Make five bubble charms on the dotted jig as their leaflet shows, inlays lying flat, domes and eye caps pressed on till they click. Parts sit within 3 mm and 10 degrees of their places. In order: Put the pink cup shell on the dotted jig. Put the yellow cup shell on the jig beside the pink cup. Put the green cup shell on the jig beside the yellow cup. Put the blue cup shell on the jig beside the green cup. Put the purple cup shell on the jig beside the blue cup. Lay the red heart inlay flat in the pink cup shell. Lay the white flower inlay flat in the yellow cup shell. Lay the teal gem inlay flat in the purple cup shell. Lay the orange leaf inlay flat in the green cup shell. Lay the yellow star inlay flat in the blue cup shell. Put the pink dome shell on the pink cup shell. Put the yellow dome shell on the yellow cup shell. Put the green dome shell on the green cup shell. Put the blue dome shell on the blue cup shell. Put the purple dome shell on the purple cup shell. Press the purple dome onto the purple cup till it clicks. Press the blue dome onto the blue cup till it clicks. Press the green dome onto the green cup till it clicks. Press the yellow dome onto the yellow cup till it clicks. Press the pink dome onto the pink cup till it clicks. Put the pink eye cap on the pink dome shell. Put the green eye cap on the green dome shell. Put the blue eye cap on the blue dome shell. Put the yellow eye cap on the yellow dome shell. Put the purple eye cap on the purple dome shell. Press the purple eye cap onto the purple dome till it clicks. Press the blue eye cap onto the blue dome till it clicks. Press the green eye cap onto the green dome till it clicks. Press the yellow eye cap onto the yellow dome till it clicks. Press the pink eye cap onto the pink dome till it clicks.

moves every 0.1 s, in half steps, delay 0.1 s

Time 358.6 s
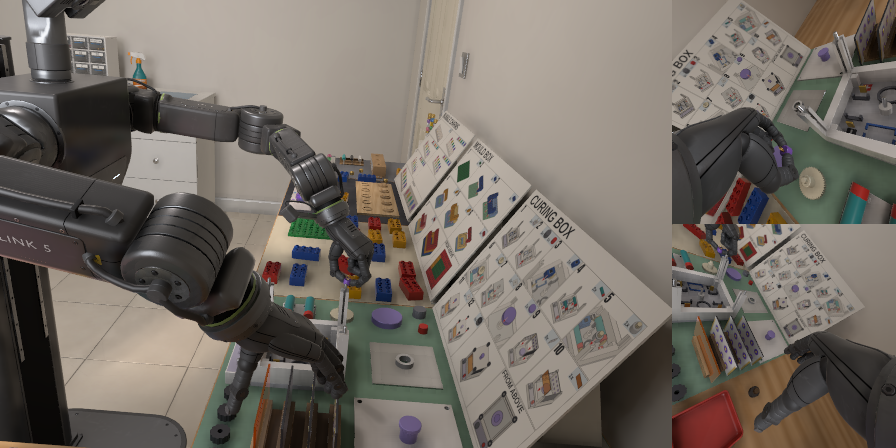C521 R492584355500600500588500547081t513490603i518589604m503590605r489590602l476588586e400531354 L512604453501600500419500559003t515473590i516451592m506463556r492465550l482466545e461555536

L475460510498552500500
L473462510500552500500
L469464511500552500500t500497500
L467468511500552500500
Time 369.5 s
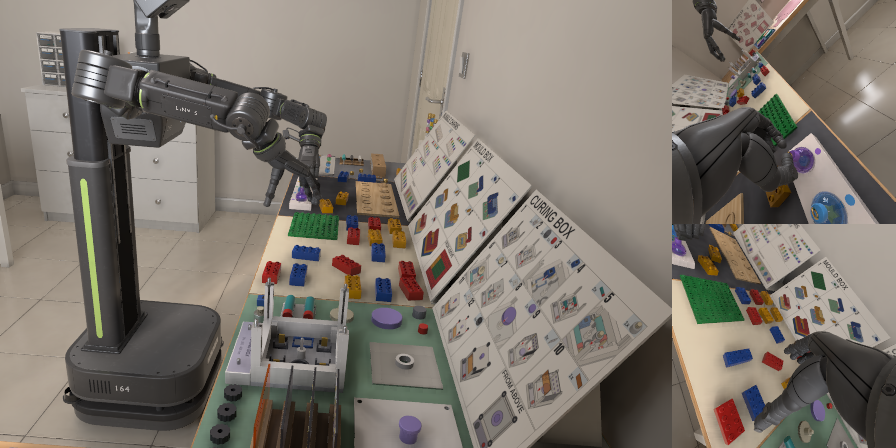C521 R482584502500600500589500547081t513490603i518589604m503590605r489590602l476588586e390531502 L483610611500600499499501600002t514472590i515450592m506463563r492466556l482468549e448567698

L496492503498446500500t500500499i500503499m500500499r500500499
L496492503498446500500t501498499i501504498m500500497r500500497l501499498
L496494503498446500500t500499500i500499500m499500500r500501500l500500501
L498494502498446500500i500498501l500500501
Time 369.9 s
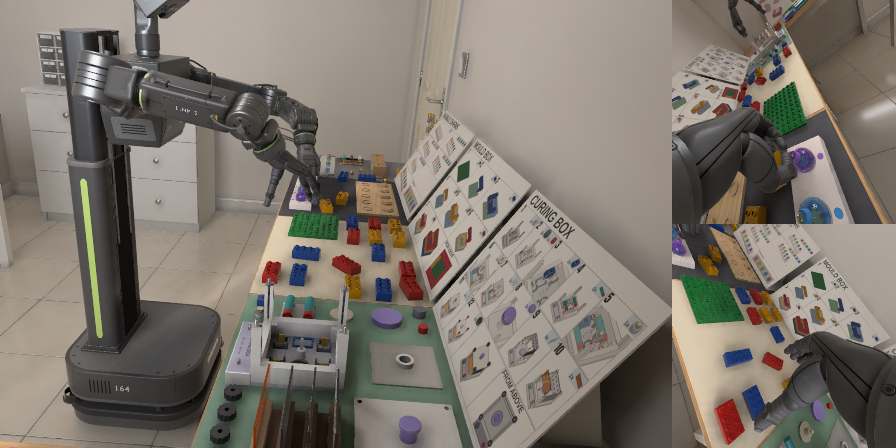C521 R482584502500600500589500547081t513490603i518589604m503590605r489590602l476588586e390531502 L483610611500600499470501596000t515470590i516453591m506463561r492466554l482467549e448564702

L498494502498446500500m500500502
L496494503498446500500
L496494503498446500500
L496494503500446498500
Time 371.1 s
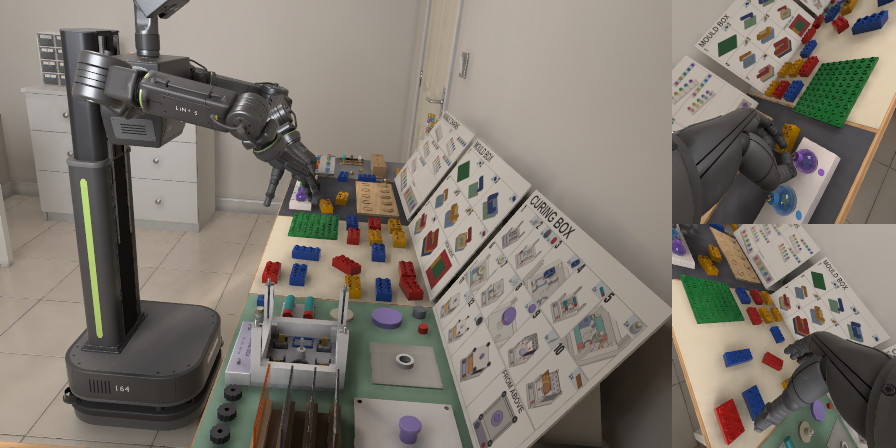C521 R482584502500600500589500546081t513490603i518589604m503590605r489590602l476588586e390531502 L483608611502600499408502540000t514470590i516451592m505463563r492467555l482467550e449562698

L498492502500446500500e515436453
L498494502500448500500e512436449
Re502498502 L498494502500454500500e508440450
L498494502500462498500e505444457
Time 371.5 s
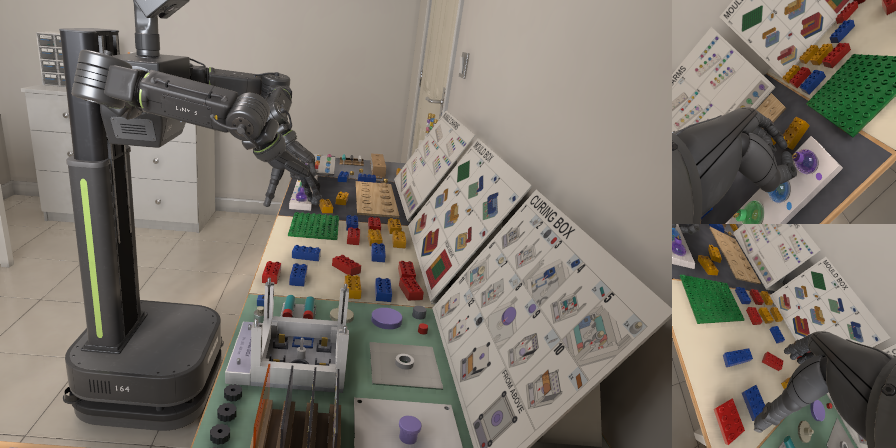C521 R482584502500600500589500546081t513490603i518589604m503590605r489590602l476588586e390531502 L483607611502600499401502513000t514470590i516451592m505463563r492467555l482467550e452552691

L498496502502474498500
L498496502
hold
hold
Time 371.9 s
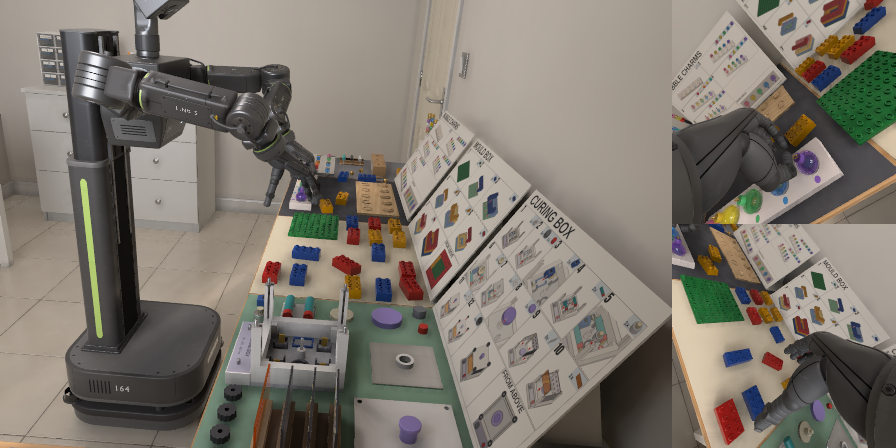C521 R482584502500600500589500546081t513490603i518589604m503590605r489590602l476588586e390531502 L483607611503600500400503499000t514470590i516451592m505463563r492467555l482467550e452545686

hold
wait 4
L500508502e500496500
L500516502498502502500e501498492
L500524502e501498492
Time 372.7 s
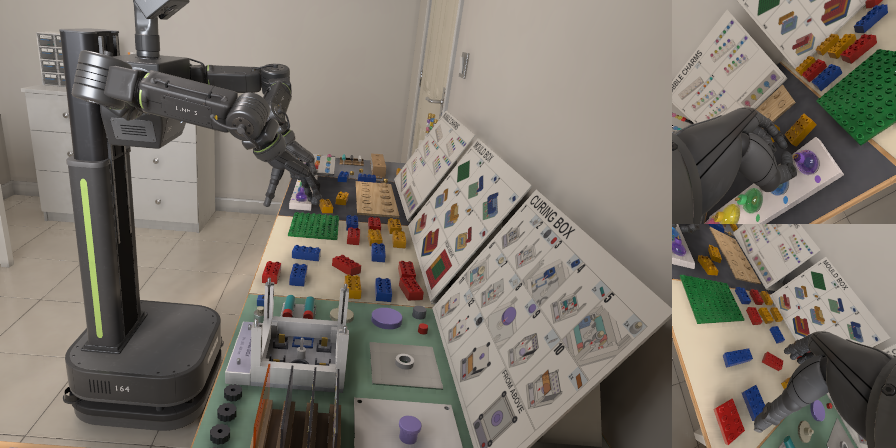C521 R482584502500600500589500546081t513490603i518589604m503590605r489590602l476588586e390531502 L483607611503600500400503499000t514470590i516451592m505463563r492467555l482467550e452545686

L500528502e500494490
L498526502e500494490
L498520502e500490488
L498516502e500490488
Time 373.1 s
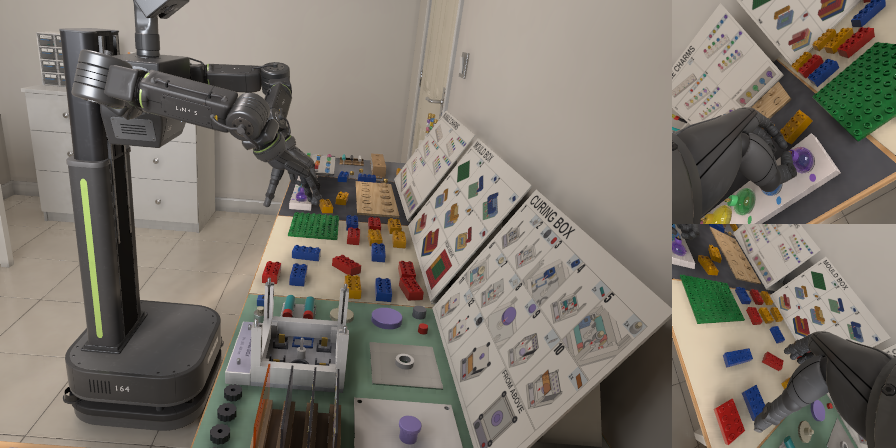C521 R482584502500600500589500547081t513490603i518589604m503590605r489590602l476588586e390531502 L483611611502600499400502500000t514470590i516451592m505463563r492467555l482467550e452544684

L498514502e500488486
L498514502
L498512502
L498514502500498500500
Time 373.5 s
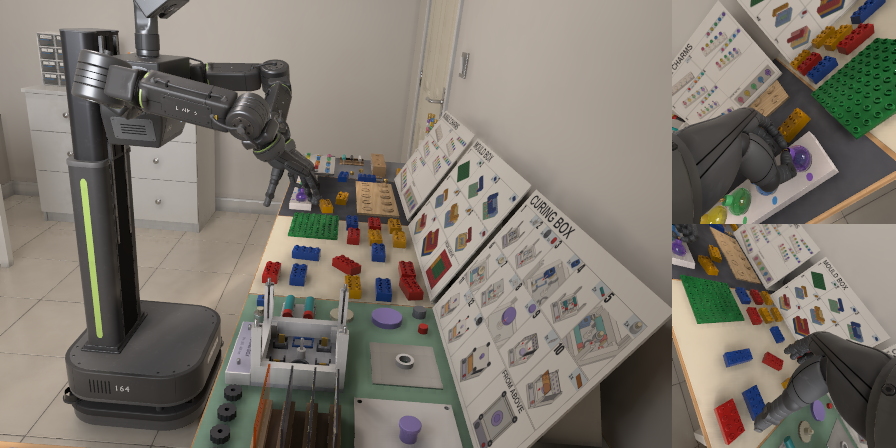C521 R482584502500600500589500547081t513490603i518589604m503590605r489590602l476588586e390530502 L483613611502600499400502500000t514470590i516451592m505463563r492467555l482467550e452542683

L500516502t500501501
Lt500501502
L500508502
L498488502t501502502i500502499
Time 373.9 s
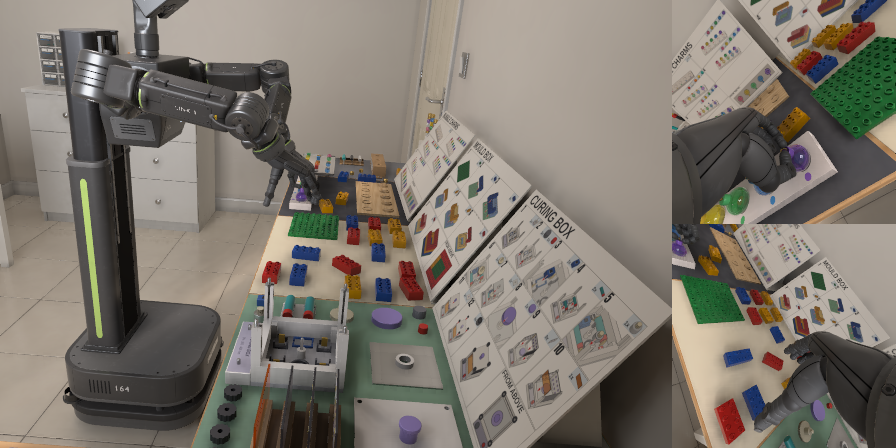C521 R482584502500600500589500547081t513490603i518589604m503590605r489590602l476588586e390530502 L483614611503600499400503499000t514469588i515450592m505463563r492467555l482467550e452543682

L499466506t501500501i501504498m500500498r500499499l500500499e496466503
L499452518m500500497r500500498l501500498e493446509
L497448535t500500501i500499500m500500501r499500500l501500500e490438528
L497462559i499498501m500500502l500500501e488448542
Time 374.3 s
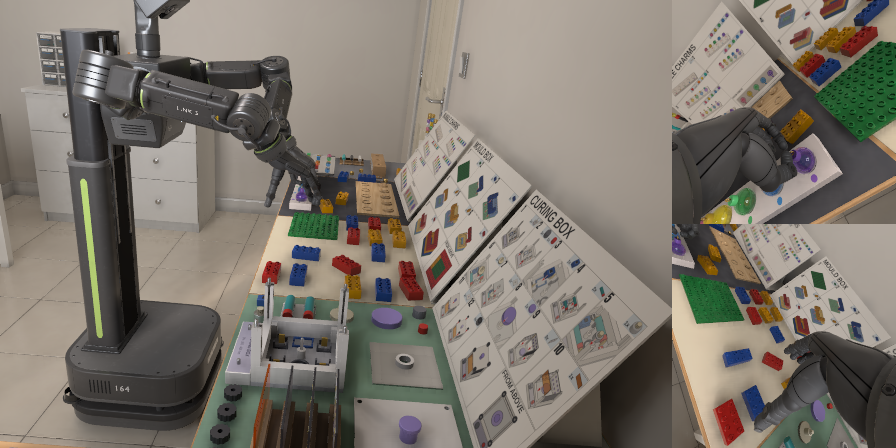C521 R482585502500600500589500547081t513490603i518589604m503590605r489590602l476588586e390530502 L483610612502600499400502499000t515470589i516453590m505463560r492466554l482467549e452539683

L500478575r500500501e484448555
L502490575e485462549
L500496563e487472545
L499500545
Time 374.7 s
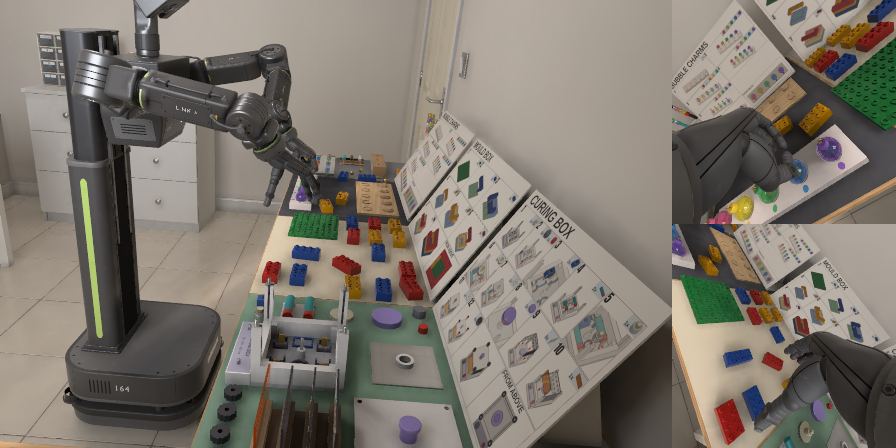C521 R482584502500600500589500547081t513490603i518589604m503590605r489590602l476588586e390530502 L484606622503600499400503499000t515470590i515451591m506463563r492467555l482467550e450531690

L498502529
hold
hold
L499500504
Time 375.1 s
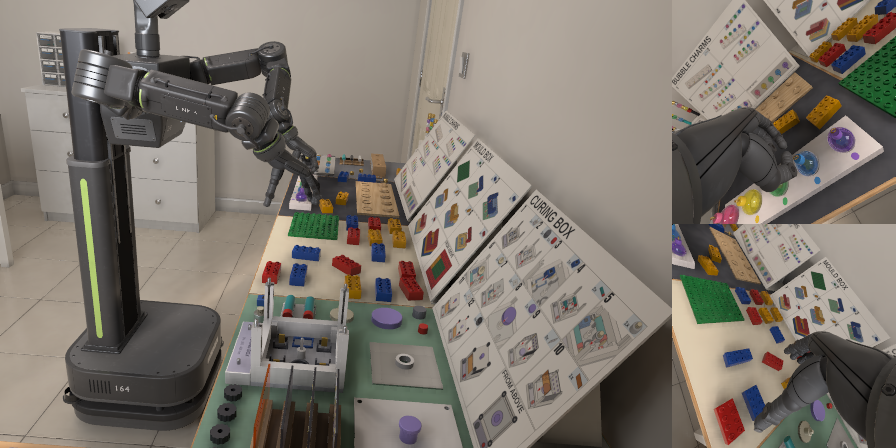C521 R482584502500600500589500547081t513490603i518589604m503590605r489590602l476588586e390531502 L483607627502600499400502499000t515470590i515451591m506463563r492467555l482467550e449529695

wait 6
L496508501500502500500
L496516501502504500500
L496524501
L498526500
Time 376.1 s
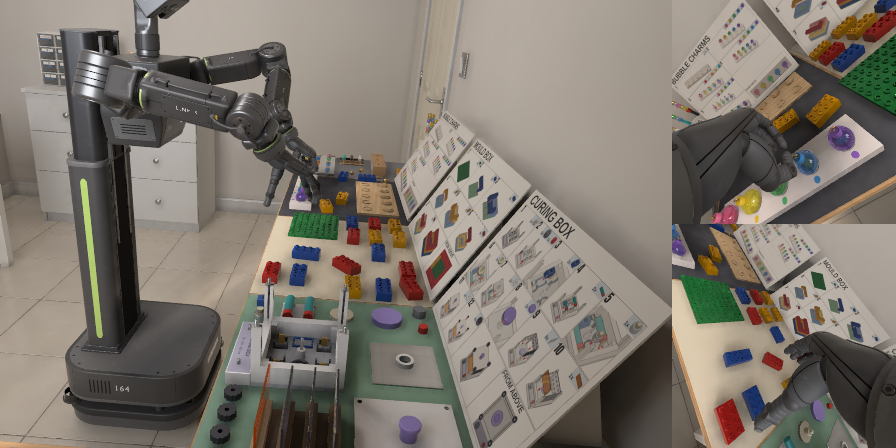C521 R482584502500600500589500547081t513490603i518589604m503590605r489590602l476588586e390530502 L483608627502600500400502500000t515470590i515451591m506463563r492467555l482467550e449530695

L498524502500502498500
L498520502
L498516502
L498514502
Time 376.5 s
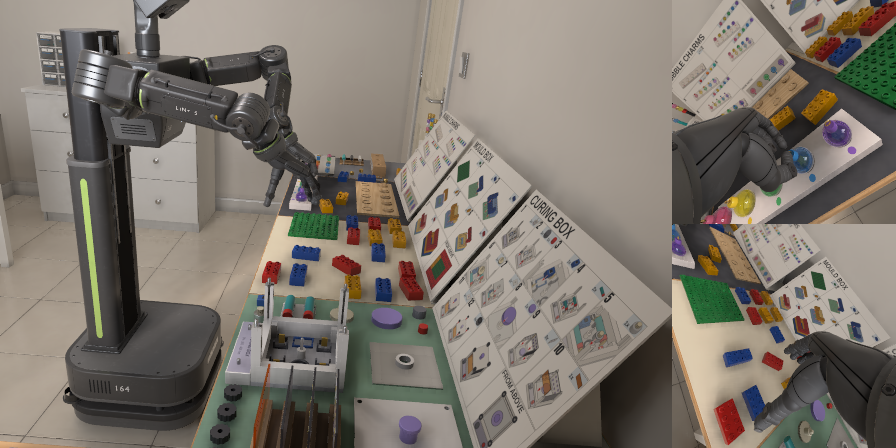C521 R482584502500600500589500547081t513490603i518589604m503590605r489590602l476588586e390530502 L483612627503600500400503501000t515470590i515451591m506463563r492467555l482467550e450533694

L498514502500498500500
L498512502
L498514502500496500500
L498514502500496500500
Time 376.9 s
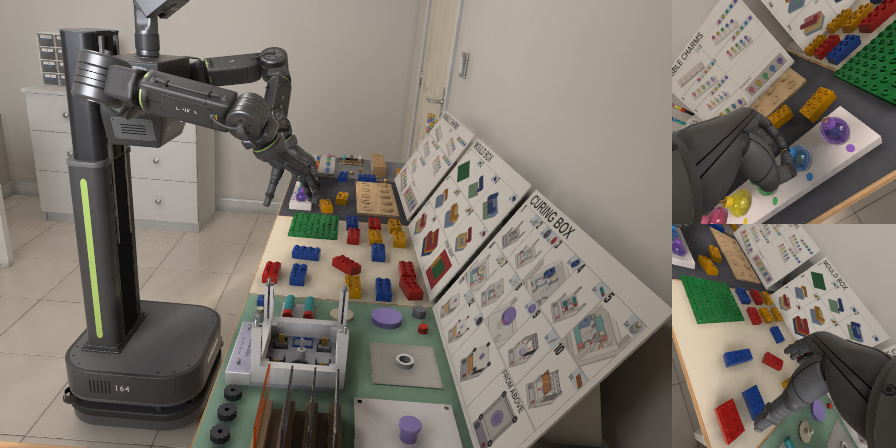C521 R482584502500600500589500547081t513490603i518589604m503590605r489590602l476588586e390530502 L483613627503600500400503501000t515470590i515451591m506463563r492467555l482467550e450534694

L500514502500496500500t500500502i500500501
L498508502500496502500t500501502i500500501
L498488502t500498500i500502499m500500498r500499499l500500499e499492494
L499468506i500503499m500500497r500500498l501500498e494474503
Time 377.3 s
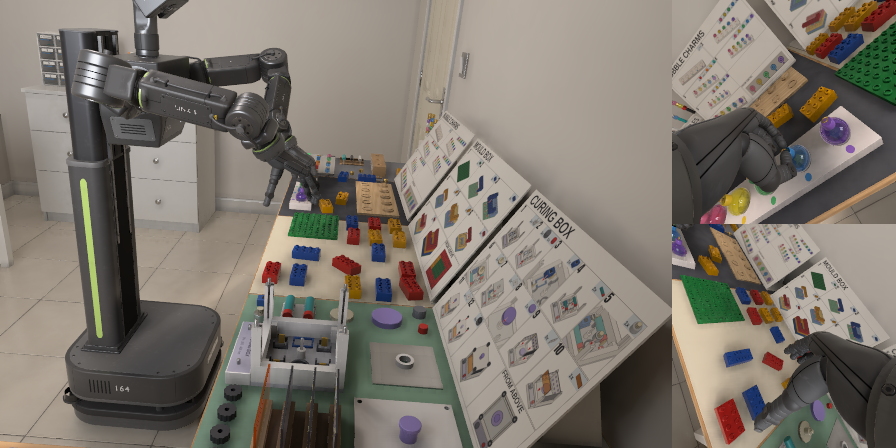C521 R482584502500600500589500547081t513490603i518589604m503590605r489590602l476588586e390530502 L483614627503600500400503499000t515470589i515451591m505463563r492467555l482467550e450535693

L499454518r500500497
L498448537t500501501i500499501m500500501r500500501l500500501
L497462559
L500478575500502498500t500502501
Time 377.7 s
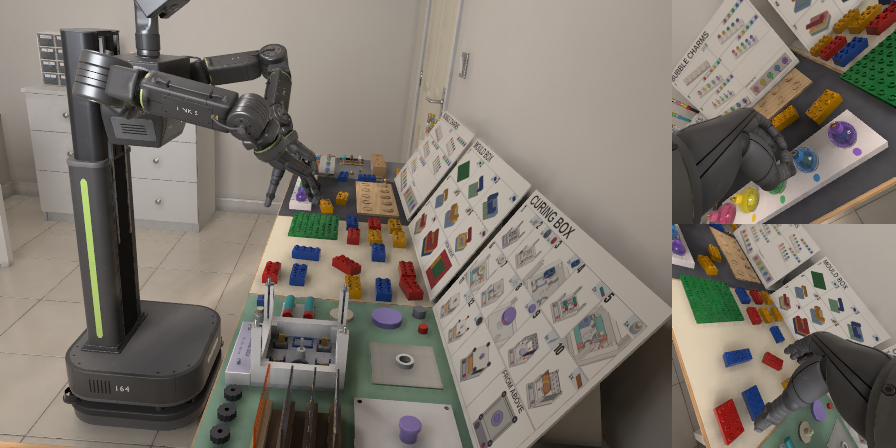C521 R482584502500600500589500547081t513490603i518589604m503590605r489590602l476588586e390530502 L484609629502600500400502498000t515468589i516453590m506463560r492466553l482467548e449531696

L502492575
L500496563500502500500e480494552
L499500543
L498502529
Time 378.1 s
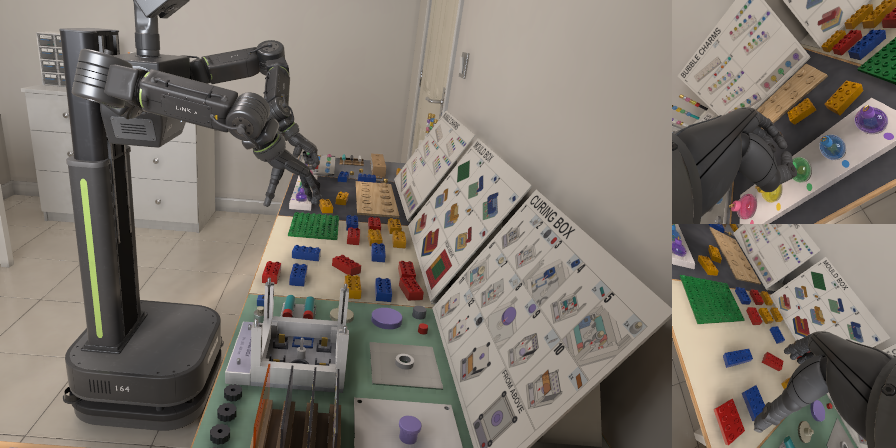C521 R482584502500600500589500547081t513490603i518589604m503590605r489590602l476588586e390530502 L484606639503600500400503499000t515470590i516451591m506463562r492466555l482467550e445529706

hold
hold
hold
hold
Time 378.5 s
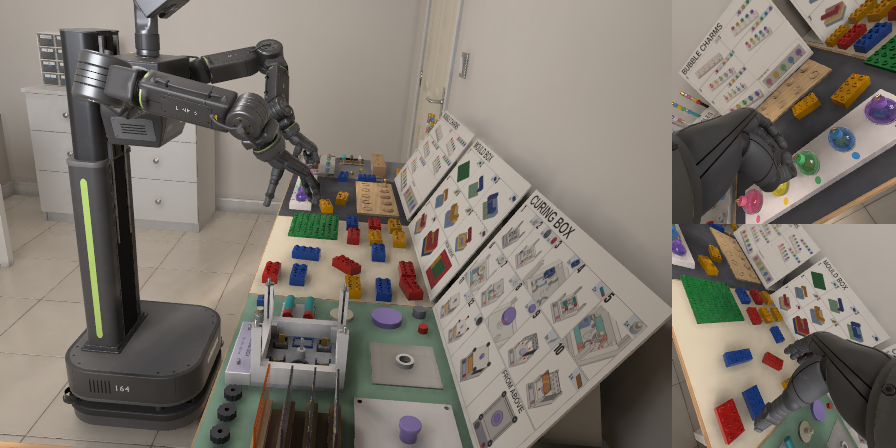C521 R482584502500600500589500546081t513490603i518589604m503590605r489590602l476588586e390530502 L484607642503600500400503499000t515470590i516451591m506463562r492466555l482467550e444529709

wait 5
L498508502500502500500
L498518502498504500500
L498526502
L498528502
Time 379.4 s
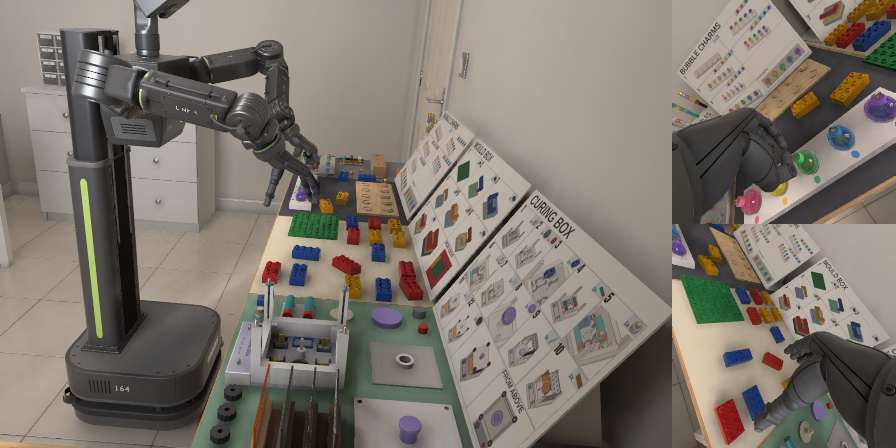C521 R482584502500600500589500547081t513490603i518589604m503590605r489590602l476588586e390530502 L484608642503600500400503500000t515470590i516451591m506463562r492466555l482467550e444529709

L496524503
L498520500
L498516500
L498516500
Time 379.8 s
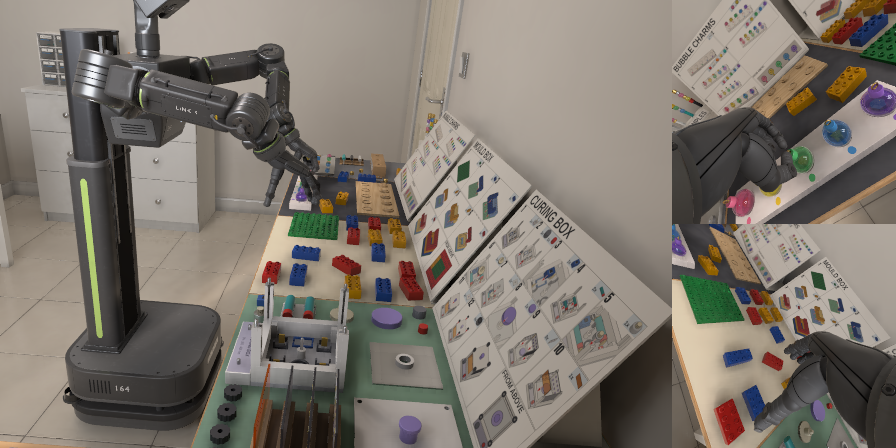C521 R482584502500600500589500547081t513490603i518589604m503590605r489590602l476588586e390530502 L484612642502600499400502501000t515470590i516451591m506463562r492466555l482467550e445532709

L498514502
L498514502500498498500
L498514502
L498516502500496500500i499500501
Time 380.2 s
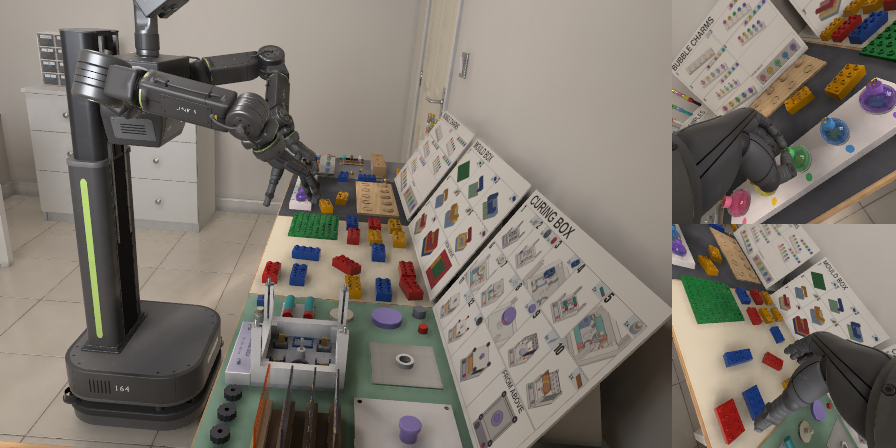C521 R482584502500600500589500547081t513490603i518589604m503590605r489590602l476588586e390530502 L484613642503600499400503500000t514470589i516451591m506463562r492466555l482467550e446534708

L499514504500496500500t500500502
L499508504500496502500t501499501i500501501
L499490504t501497500i500502500m500500498r500500498l501500498e499488494
L499468506m500500497e492472503
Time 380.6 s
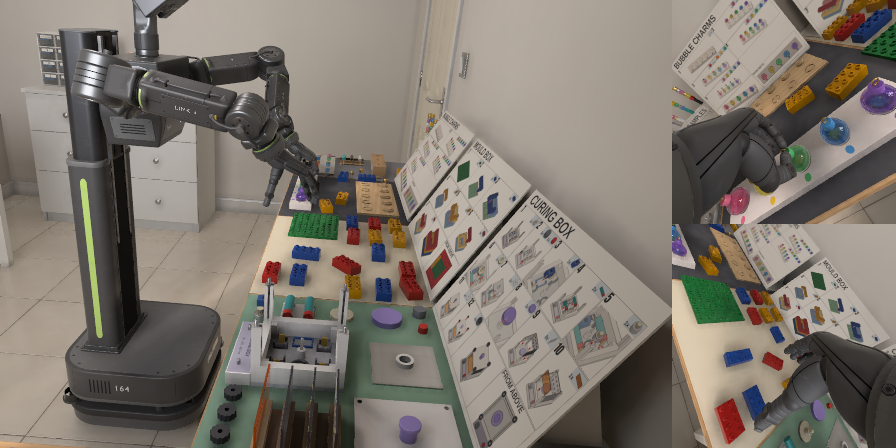C521 R482584502500600500589500547081t513490603i518589604m503590605r489590602l476588586e390530502 L484614642503600499400503498000t514469589i516452590m506463561r492466555l482467550e446534708

L499454518r500500497
L497448535t500502501i500498501m500500502r500500502l500500501
L497462559r500500502
L498478575500502500500
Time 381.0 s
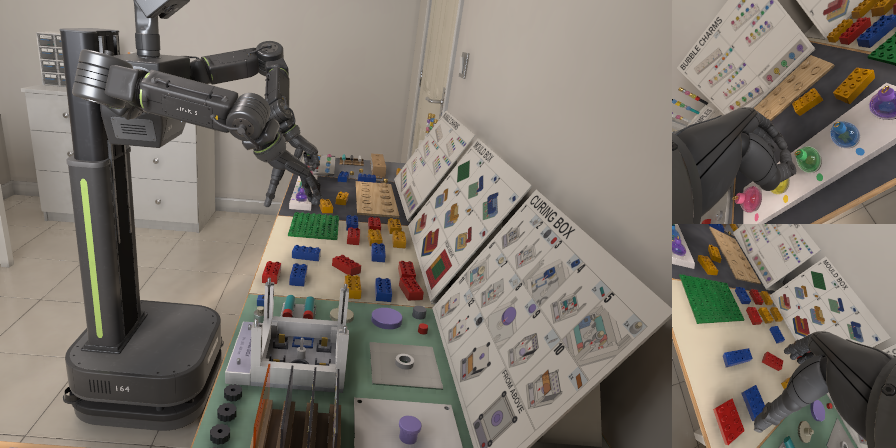C521 R482584502500600500589500547081t513490603i518589604m503590605r489590602l476588586e390530502 L484608645503600499400503498000t515468589i516452591m506463561r492466554l482467549e444530710

L500490575r500500501l500500501
L499498561500502500500e469518560
L501500542e479524544
L498504529e486520528
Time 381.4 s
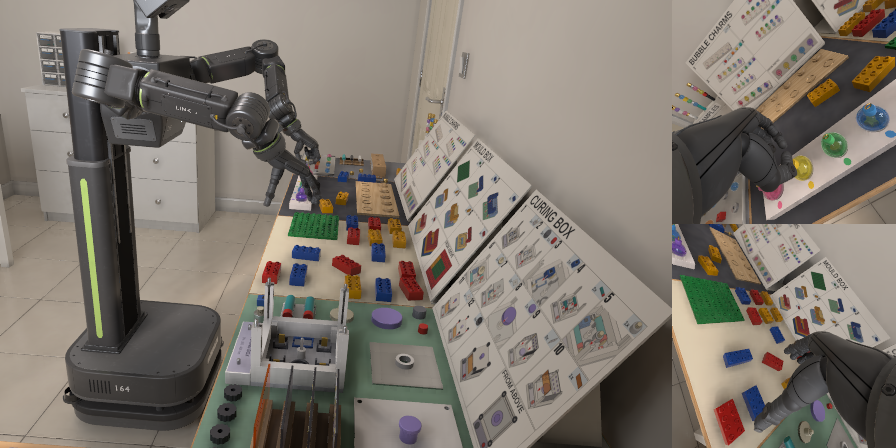C521 R482584502500600500589500547081t513490603i518589604m503590605r489590602l476588586e390530502 L484606655503600499400503499000t515470590i516451591m506463562r492466555l482467550e438529720

hold
hold
hold
hold
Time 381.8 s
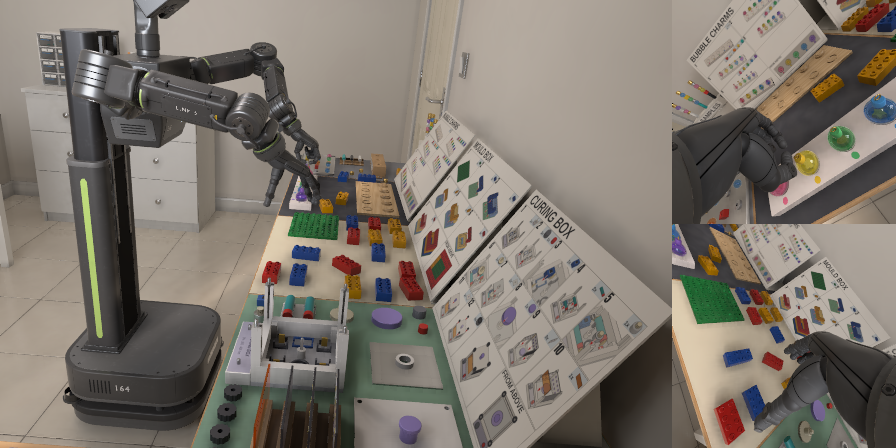C521 R482584502500600500589500547081t513490603i518589604m503590605r489590602l476588586e390531502 L484607658503600500400503499000t515470590i516451591m506463562r492466555l482467550e437532724

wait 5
L498508500500502500500
L498516500500504498500
L498524500
L498526500
L498524502
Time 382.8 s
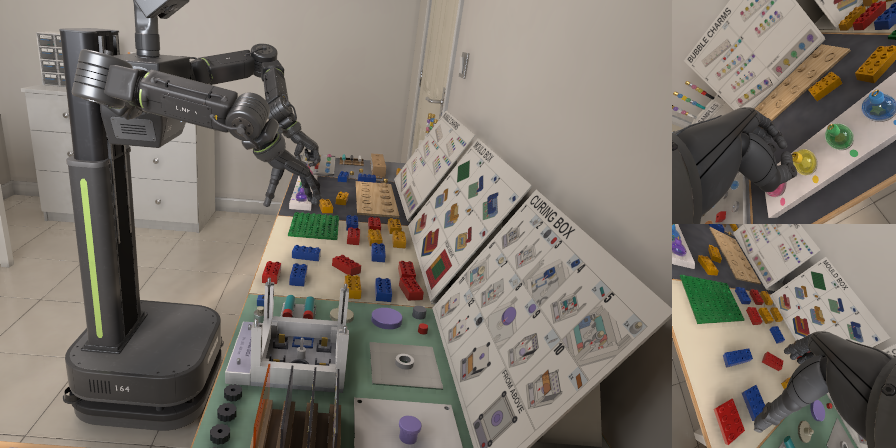C521 R482584502500600500589500547081t513490603i518589604m503590605r489590602l476588586e390531502 L484609658503600500400503501000t515470590i516451591m506463562r492466555l482467550e437533724

L498520502500500500500
L498516502
L498514502
L498514502
